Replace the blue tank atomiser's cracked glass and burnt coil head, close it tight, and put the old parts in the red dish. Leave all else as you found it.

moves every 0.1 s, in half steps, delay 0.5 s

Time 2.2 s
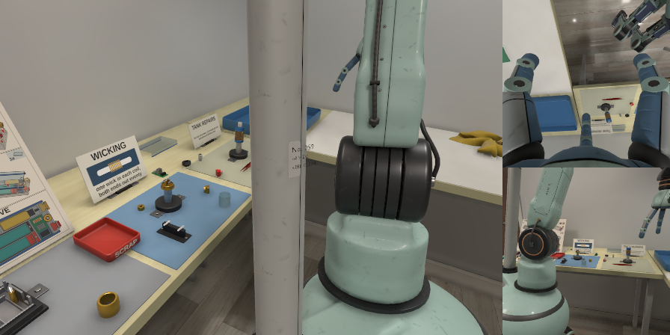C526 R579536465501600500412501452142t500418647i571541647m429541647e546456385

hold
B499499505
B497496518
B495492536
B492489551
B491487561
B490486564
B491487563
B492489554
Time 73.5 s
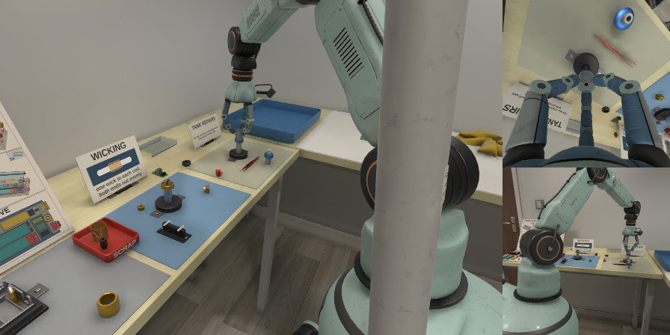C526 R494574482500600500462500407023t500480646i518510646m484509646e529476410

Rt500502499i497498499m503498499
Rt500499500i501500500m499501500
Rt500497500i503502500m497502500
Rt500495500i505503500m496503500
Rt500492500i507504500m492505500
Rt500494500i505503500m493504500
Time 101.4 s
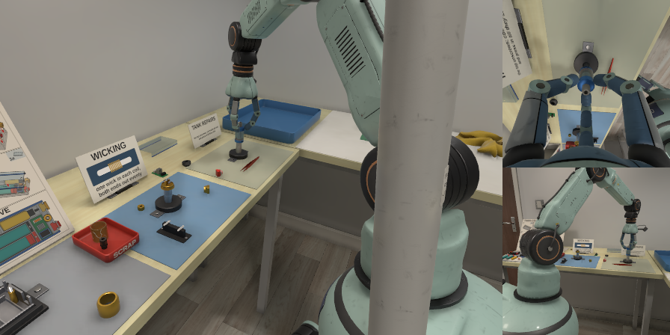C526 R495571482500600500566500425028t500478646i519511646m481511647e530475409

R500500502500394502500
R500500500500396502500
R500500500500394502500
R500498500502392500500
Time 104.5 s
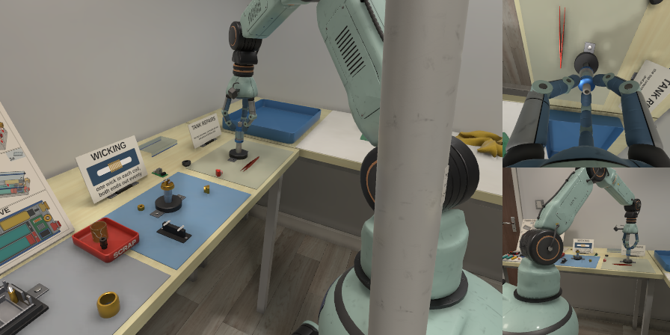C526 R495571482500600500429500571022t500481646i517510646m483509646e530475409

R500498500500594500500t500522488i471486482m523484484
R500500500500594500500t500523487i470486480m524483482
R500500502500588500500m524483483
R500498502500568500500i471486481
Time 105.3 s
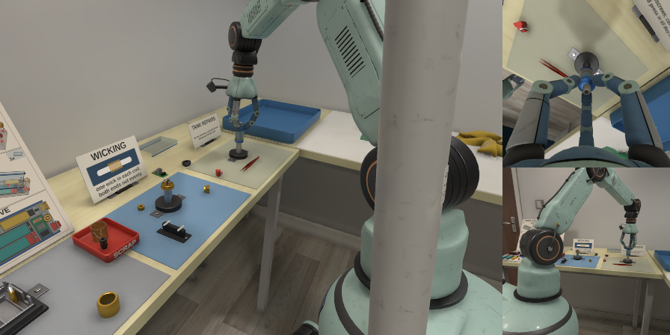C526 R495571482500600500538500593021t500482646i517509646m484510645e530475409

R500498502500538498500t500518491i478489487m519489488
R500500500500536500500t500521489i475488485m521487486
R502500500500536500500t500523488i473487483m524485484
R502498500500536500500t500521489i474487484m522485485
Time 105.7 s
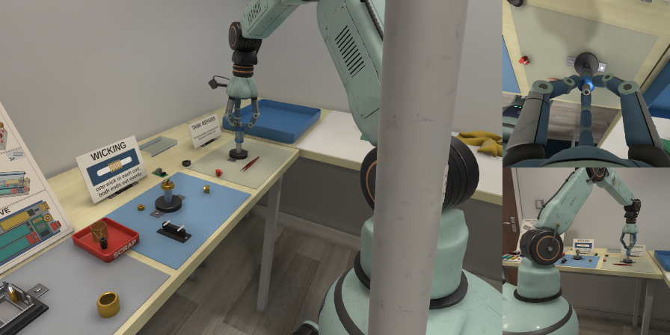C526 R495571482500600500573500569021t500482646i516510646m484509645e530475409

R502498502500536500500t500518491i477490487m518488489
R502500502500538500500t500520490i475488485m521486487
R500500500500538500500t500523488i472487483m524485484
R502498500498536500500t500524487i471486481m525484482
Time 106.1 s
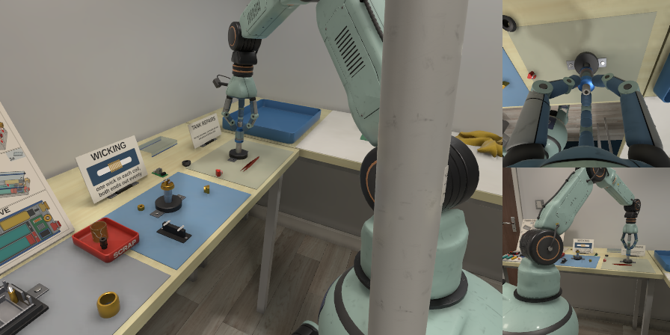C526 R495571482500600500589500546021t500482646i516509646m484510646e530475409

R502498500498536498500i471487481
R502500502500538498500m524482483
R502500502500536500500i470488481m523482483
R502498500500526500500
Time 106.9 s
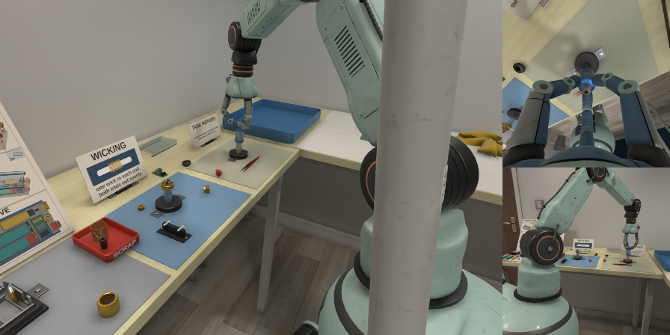C526 R495571482500600500600500492020t500482646i517508646m485511645e530475409

R502500500500512498500
R502500500500512500500i468491481m522479483
R502498500500512500500
R500500500500496500500
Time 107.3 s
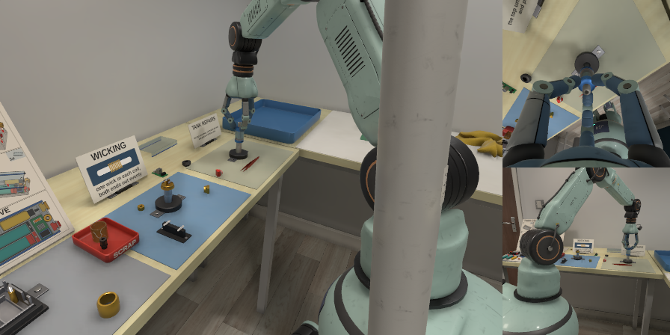C526 R495571482499600500597501477020t500482646i517507646m485511645e530475409

Ri468492481m521478483
hold
hold
hold
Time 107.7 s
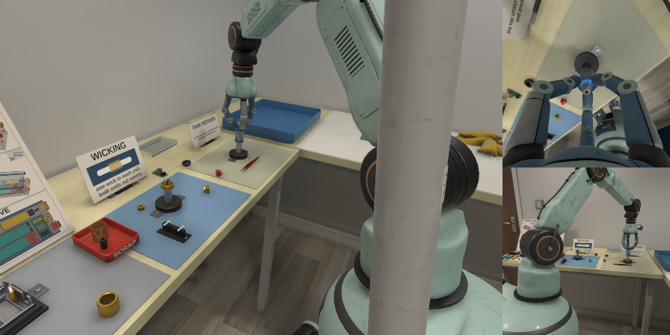C526 R495571482500600500594500467020t500482646i517507646m485511645e530475409

Rt500513494i482493491m514488492
Rt500501500i498499500m501499500
Rt500498500i501501500m498501500
Rt500496500i503503500m496501500
Rt500491499i507506499m492503499
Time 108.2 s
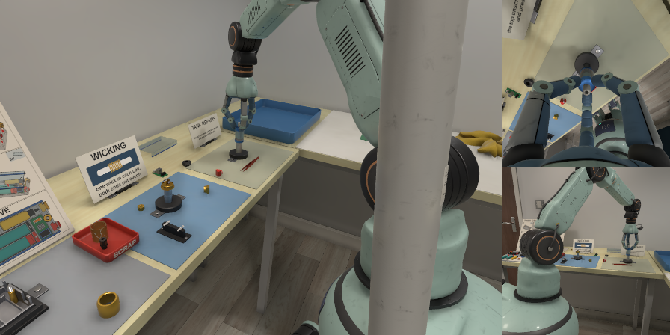C526 R494571482500600500595500470020t500483646i516509646m484511646e530475409

Rt500480499i516511499m482508500
Rt500484500i514509500m486507500
Ri509506501m491504501
hold
hold
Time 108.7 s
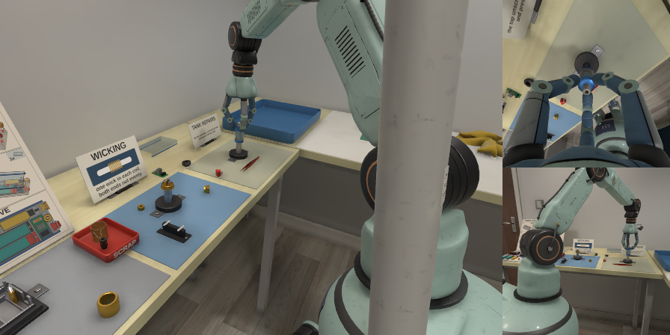C526 R495571482500600500595500470026t500480647i519509647m483513646e530475409

hold
R500498500
hold
hold
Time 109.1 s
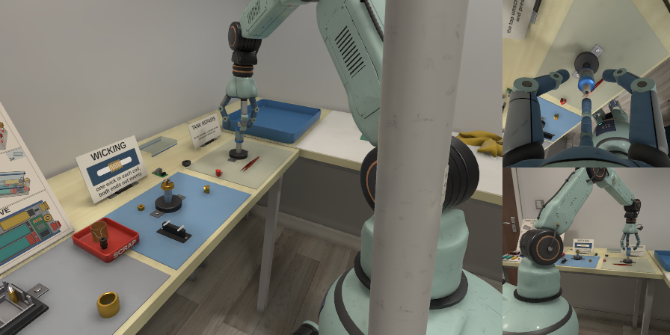C526 R495571482500600500595500470059t500462646i533519646m468519646e530475409

R500492500
R500472500
R502448498
R503426493
R509418482
R519420465
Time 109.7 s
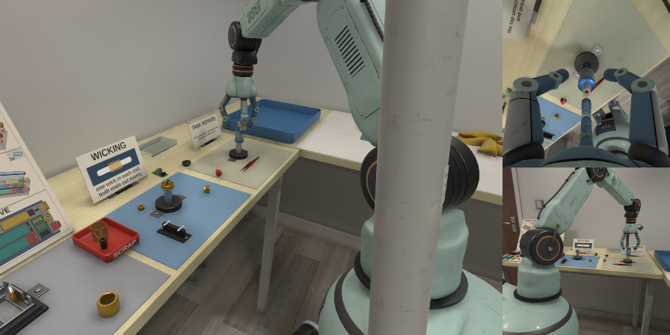C526 R495571482500600500595500470060t500462646i533519647m468519647e530475409

R527434449
R528454443
R525472450
R519484465
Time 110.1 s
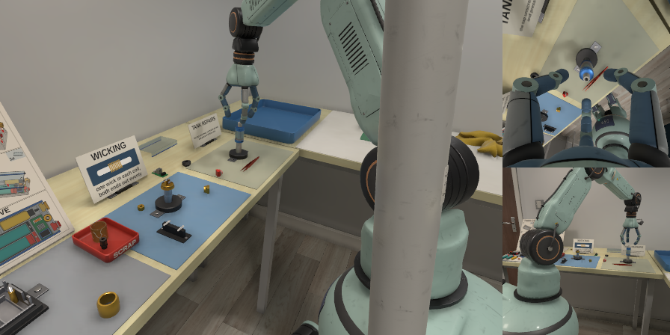C526 R495560481500600500595500469060t500462646i533519647m468519647e531472406

R511490480498500498500
hold
hold
hold
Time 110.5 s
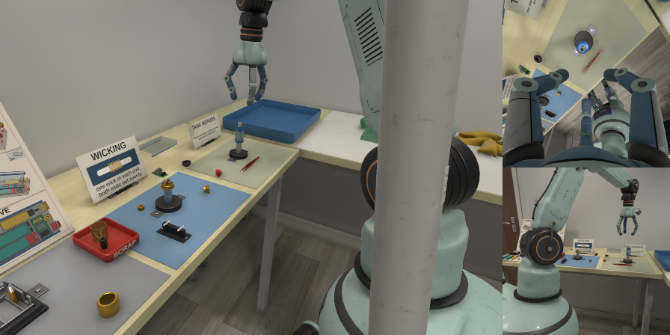C526 R500546471500600501595501469060t500462646i533519647m468519647e537463395

hold
hold
hold
hold
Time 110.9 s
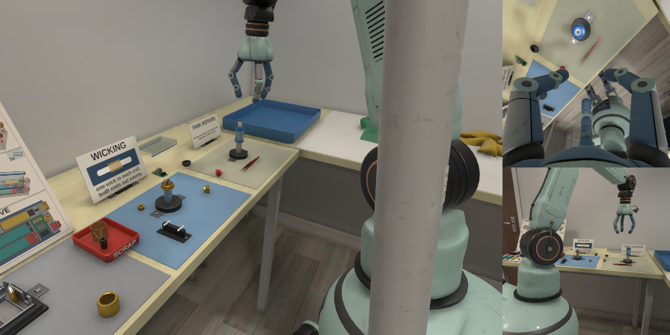C526 R503543466500600500595500469060t500462646i533519647m468519647e539461390

hold
hold
hold
hold
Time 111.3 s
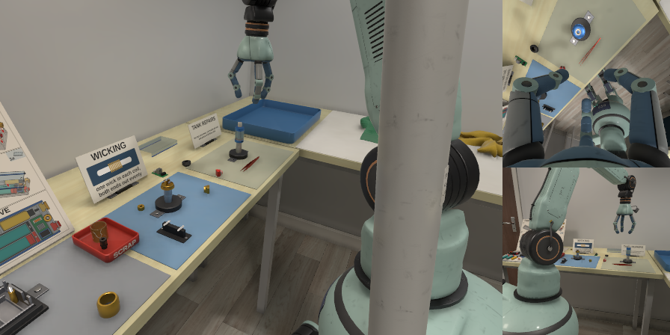C526 R502543466500600500595500469060t500462646i533519647m468519647e539461390

hold
hold
hold
hold
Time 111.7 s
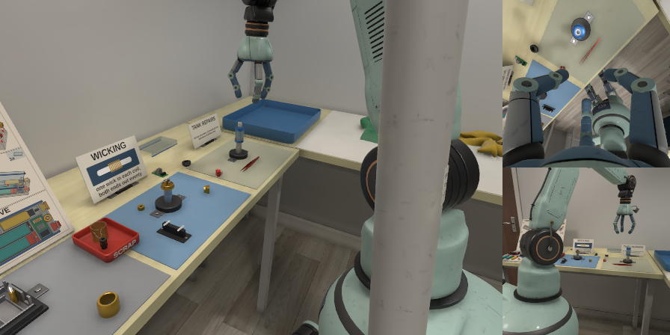C526 R502543466500600500595500469060t500462646i533519647m468519647e539461390

done
